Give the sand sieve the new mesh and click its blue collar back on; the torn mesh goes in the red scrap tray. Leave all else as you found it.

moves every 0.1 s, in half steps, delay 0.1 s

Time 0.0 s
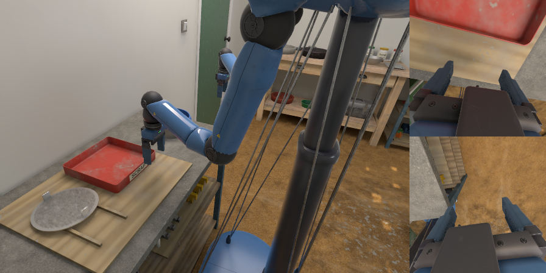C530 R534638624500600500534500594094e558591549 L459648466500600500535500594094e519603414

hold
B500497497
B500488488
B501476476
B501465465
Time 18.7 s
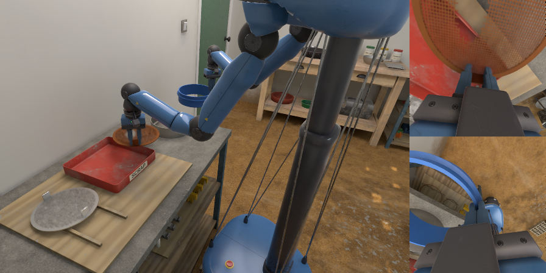C530 R518638640500600500592500540006e567599579 L433651491500600500598499522025e505611460

L469506405498474501500
L471504408498474501500
L473502420500478500500
L479502435500482500500
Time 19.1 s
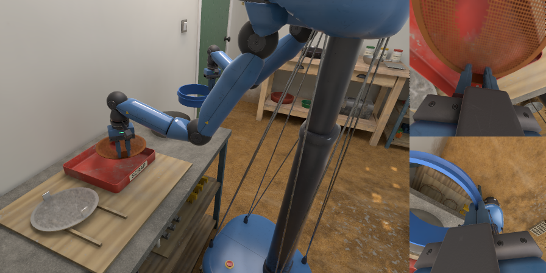C530 R518638640500600500592500540006e567599579 L426653470501600500591499541025e502611454

L486502456500488500500
L491500473501494502500
L497498488
L500498496
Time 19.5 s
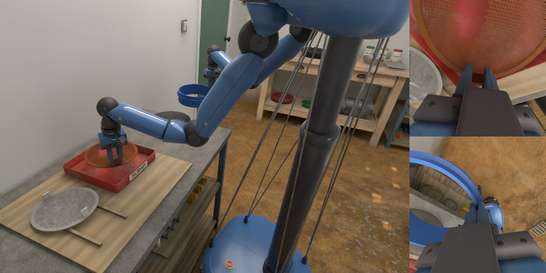C530 R518638640500600500592500540006e567599579 L423653459501600500587499549025e500610450

hold
L500500500500498500500
hold
hold
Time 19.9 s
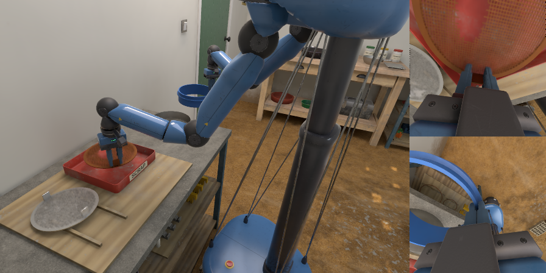C530 R518638640500600500592500540006e567599579 L423653459500600500587500550025e500610450

L499506503
L499518503
L499534503501502502500
L499548503
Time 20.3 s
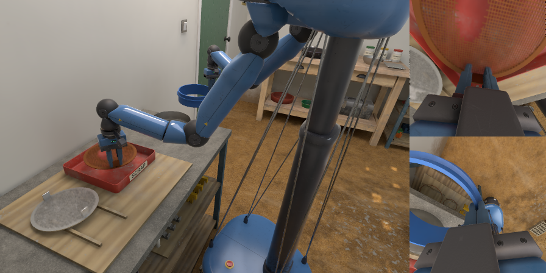C530 R518638640500600500592500540006e567599579 L422655459500600500586500550025e500610450

L501552502
L502546499
L502532499
L500520500500500500515
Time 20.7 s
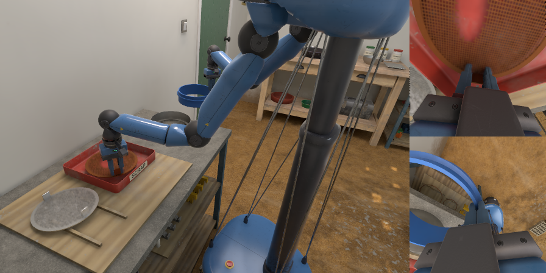C530 R518638640500600500592500540006e567599579 L422666460500600500587500549025e501611450

hold
L500500500
hold
hold
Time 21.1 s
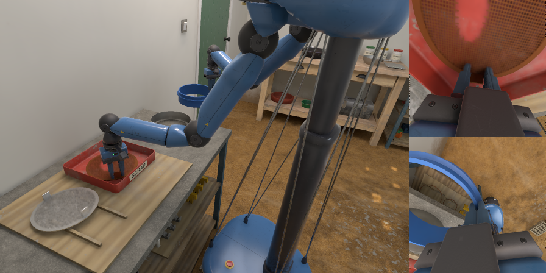C530 R518638640500600500592500540006e567599579 L422669460500600500587500549029e501611450

hold
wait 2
L502486499
L502470499
L499446498
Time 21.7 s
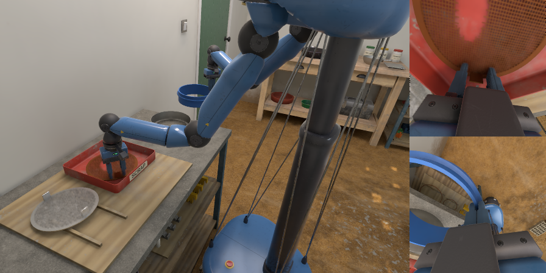C530 R518638640500600500592500540006e567599579 L422668460500600500587500549040e501611450

L498428496
L499428487500496500500
L496442474499492498500
L492464454498486496500
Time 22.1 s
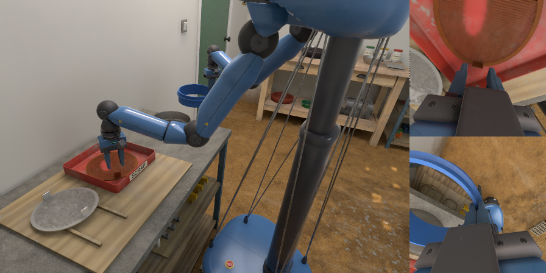C530 R518638640500600500592500540006e567599579 L422656459500600500587500550040e500610450

L488484434498480496500
L484498414498474496500
L480500400498470496500
L480500394498468494500
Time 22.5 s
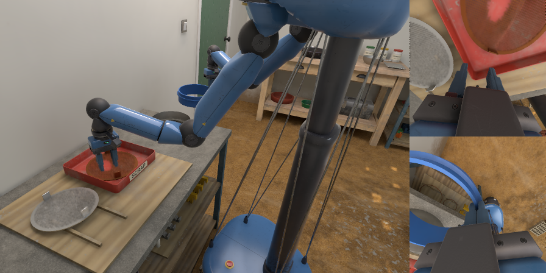C530 R518638640500600500592500540006e567599579 L419650445502600499578499563040e496608445

L480498394496468495500
L480500396495468498500
L481502397497468497500
L484500409497474497500
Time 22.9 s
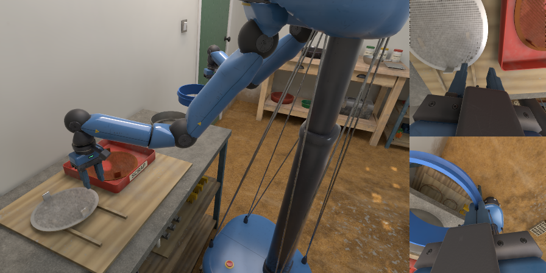C530 R518638640500600500592500540006e567599579 L414650421506600498560498580040e489603436

L487500427497478497500
L492500449497484499500
L496498469497492499500
L497498488
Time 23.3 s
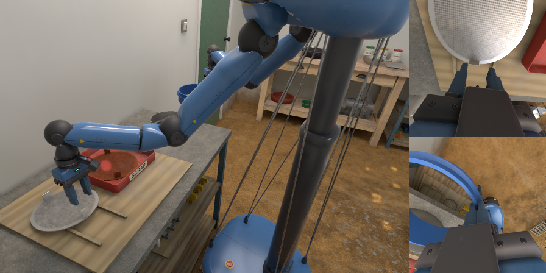C530 R518638640500600500592500540006e567599579 L412650406509600498546498589040e483597428

hold
hold
hold
L500508500
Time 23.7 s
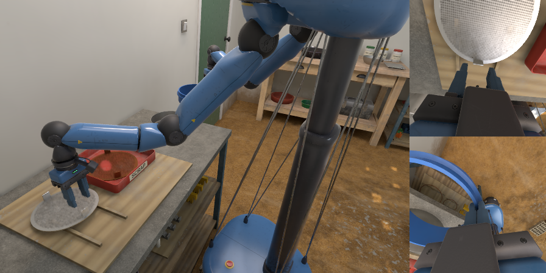C530 R518638640500600500592500540006e567599579 L411650403509600497545498589040e482596428

L499518503498500501500
L499532503
L500544504
L501548502
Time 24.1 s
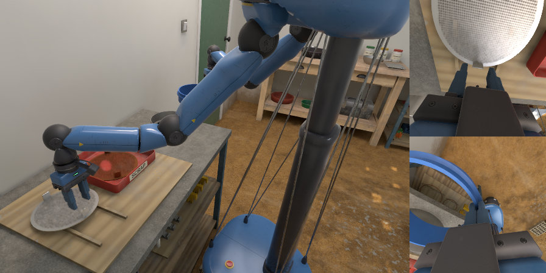C530 R518638640500600500592500540006e567599579 L411654404509600496545499589040e482597428

L504544498
L504532498
L504520498
L502508499
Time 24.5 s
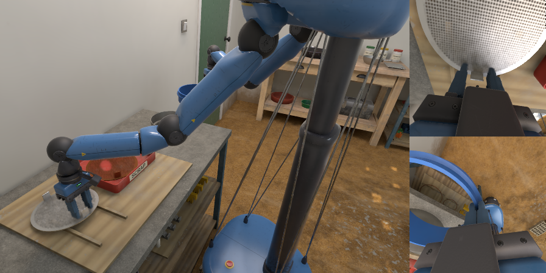C530 R518638640500600500592500540006e567599579 L411664404509600496545499590040e482597428

hold
L500500500
L500500500500500500460
hold
hold
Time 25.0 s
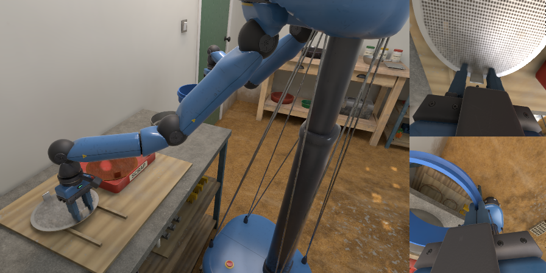C530 R518638640500600500592500540006e567599579 L411665404509600496545499589040e482597428

hold
hold
hold
hold
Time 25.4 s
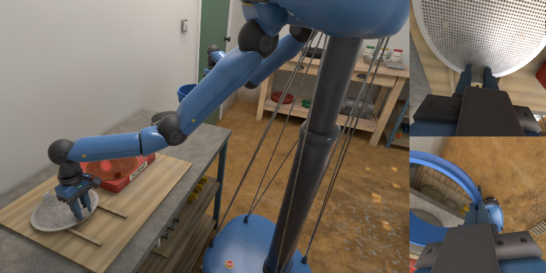C530 R518638640500600500592500540006e567599579 L411665404509600496545499590025e482597428

hold
L500488500501500502500
L500474500502500504500
L502454504503500507500
L501438508505502511500
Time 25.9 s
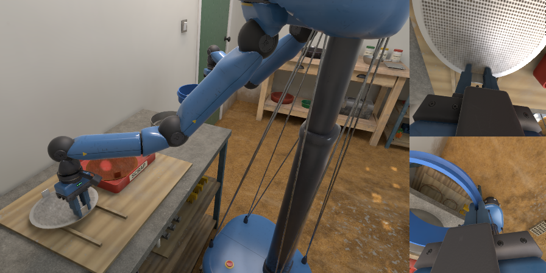C530 R518638640500600500592500540006e567599579 L411661404507600497545499589025e483597428

L507442523505504511500
L516458543503506507500
L526478567502510504500
L532492586501514502500
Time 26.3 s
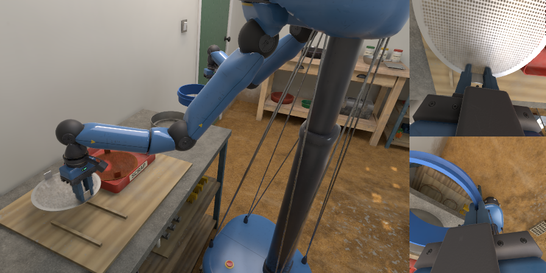C530 R518638640500600500592500540006e567599579 L414650411500600499548501588025e489603431

L535498596500516500500
L537498599500516500500
L540498600501516502500
L540500600503516503500
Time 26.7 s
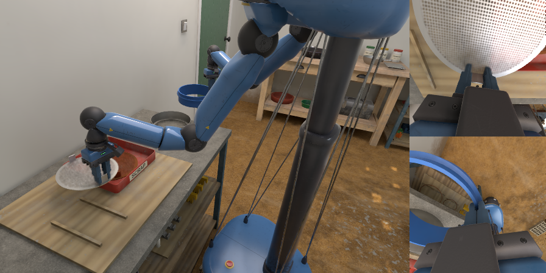C530 R518638640500600500592500540006e567599579 L421650432499600499558502581025e498609440

L537500599503516503500
L537498599501516502500
L538498601501516502500
L538500601503516503500
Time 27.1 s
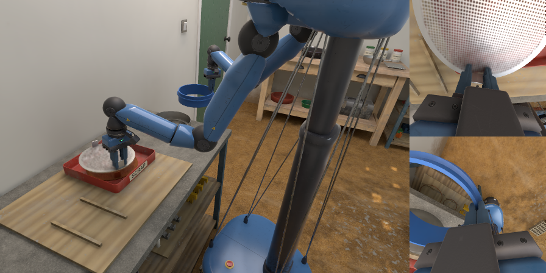C530 R518638640500600500592500540006e567599579 L430650455497600499568503573025e507614447

L537502599503516501500
L539502599503516501500
L540502600503518501500
L540502600502518499500
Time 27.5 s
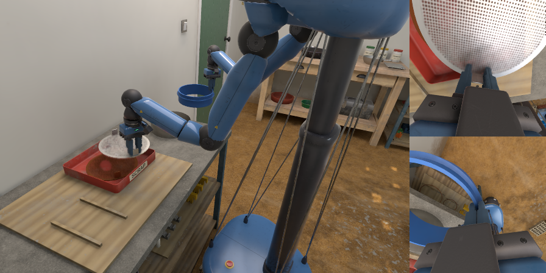C530 R518638640500600500592500540006e567599579 L439650477496600501576503564025e513615453

L538502601501516497500
L538502601501516497500
L539504599501516497500
L539504599501516497500
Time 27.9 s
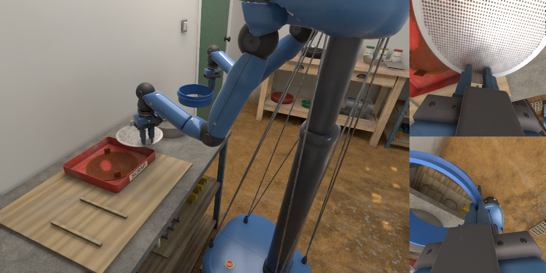C530 R518638640500600500592500540006e567599579 L447651499498600501584502554025e515615459

L538504601501516497500
L540504600499516498500
L539504599500516500500
L539504599502516499500
